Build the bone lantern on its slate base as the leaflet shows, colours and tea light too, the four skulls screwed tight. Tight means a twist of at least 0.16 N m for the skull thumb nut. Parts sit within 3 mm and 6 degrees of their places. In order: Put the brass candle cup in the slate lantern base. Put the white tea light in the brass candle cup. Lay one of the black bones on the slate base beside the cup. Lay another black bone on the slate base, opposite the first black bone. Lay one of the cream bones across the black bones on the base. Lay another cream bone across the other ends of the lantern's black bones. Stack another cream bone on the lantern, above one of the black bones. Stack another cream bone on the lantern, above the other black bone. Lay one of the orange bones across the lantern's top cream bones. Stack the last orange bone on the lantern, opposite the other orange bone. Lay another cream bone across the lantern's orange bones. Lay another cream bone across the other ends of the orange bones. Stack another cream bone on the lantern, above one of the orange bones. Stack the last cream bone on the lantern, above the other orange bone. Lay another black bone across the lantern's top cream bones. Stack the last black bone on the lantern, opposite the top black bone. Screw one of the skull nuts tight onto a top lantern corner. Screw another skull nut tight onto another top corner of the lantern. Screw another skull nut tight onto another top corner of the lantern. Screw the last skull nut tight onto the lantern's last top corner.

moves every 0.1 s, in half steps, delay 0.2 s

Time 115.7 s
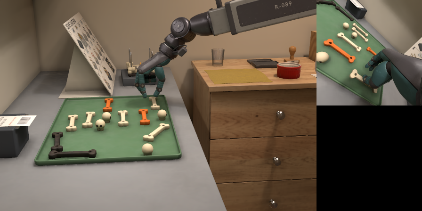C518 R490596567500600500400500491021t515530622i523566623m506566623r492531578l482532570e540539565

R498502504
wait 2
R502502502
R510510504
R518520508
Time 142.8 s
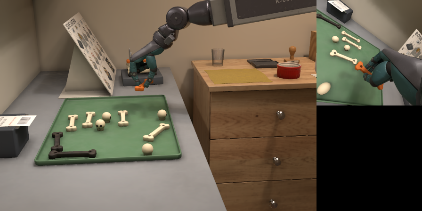C518 R484583564500600499403500525009t515535622i523560622m506558623r492529564l483531556e536528557

R486470626502546500500
R488470628502546500500
R488472628502548498500
R486472628502548498500
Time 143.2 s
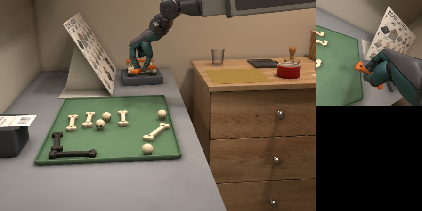C518 R482577591499600499417500556009t515535622i523560622m506558623r492529564l483531556e530522572

R486472626502546500500
R486472628502546500500
R488478626502546500500
R488490618502544500500
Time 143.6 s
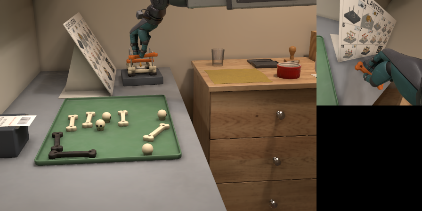C518 R479570618499600499441500581009t515535622i523560622m506558623r492529564l483531556e520517589

R490502604502540500500
R491510582502530498500
R493510556502520498500
R495506532502512500500
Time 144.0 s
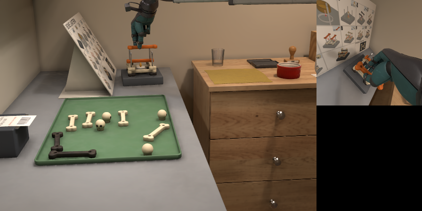C518 R477569641499600499468500595009t515535622i523560622m506558623r492529564l483531556e511517605

Rt498509497m500494498
hold
hold
hold
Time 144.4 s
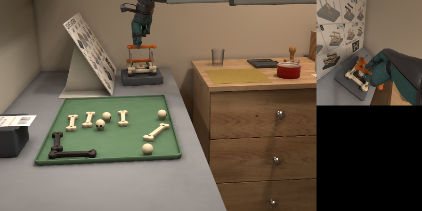C518 R477570647499600500475500597009t515535622i523560622m506559623r492529564l483531556e509518607

hold
R500500500
hold
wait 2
R498508500500508500500
